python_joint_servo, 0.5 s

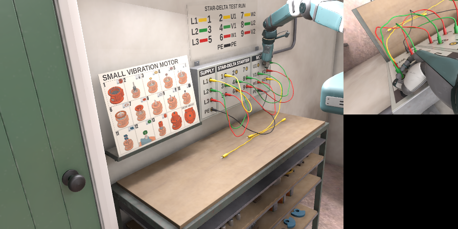R joints 34 66 41 56 -140, 672 -450 1168, 34 -70 -63, -6 66 -75, 3, tips 21 35 106, 18 60 109, 7 45 62. Torso joints 870. Camera -182 1025 1472, 72 -61 -33, -66 -74 -9
arm.servo_j([0.590, 1.156, 0.711, 0.981, -2.442])
arm.gripper.move(0.003)
arm.move_thumb(0.021, 0.035, 0.106)
arm.move_index(0.018, 0.060, 0.109)
arm.move_middle(0.007, 0.045, 0.062)
torso.move(0.870)

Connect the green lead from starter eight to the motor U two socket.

arm.servo_j([0.591, 1.137, 0.741, 0.971, -2.442])
arm.gripper.move(0.013)
arm.move_thumb(0.017, 0.027, 0.106)
arm.move_index(0.017, 0.067, 0.107)
arm.move_middle(0.006, 0.044, 0.075)
